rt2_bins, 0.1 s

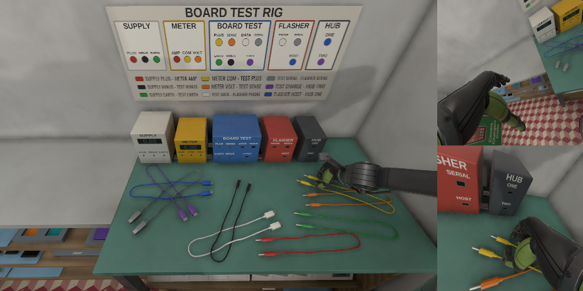R 421 -512 -3, 22 22 -95, 70 -71 0, 10, tips 18 29 107, 17 65 108, 6 43 74, -10 40 66, -21 39 59. L 332 326 259, 0 0 -100, -100 0 0, 96, tips 15 12 123, 21 -106 124, 4 -106 125, -13 -107 122, -28 -104 102. Base. Head -19 42. Camera 100 -28 586, 70 -24 -67, -32 -95 0

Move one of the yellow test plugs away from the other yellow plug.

0 129 131 127 128 128 128 227 128 128 128 128 128 128 128 128 128 128 128 128 128 128 128 127 129 128 128 128 128 0 128 128 128 128 128 128 128 128 128 128 128 128 128 128 128 128 128 128 128 128
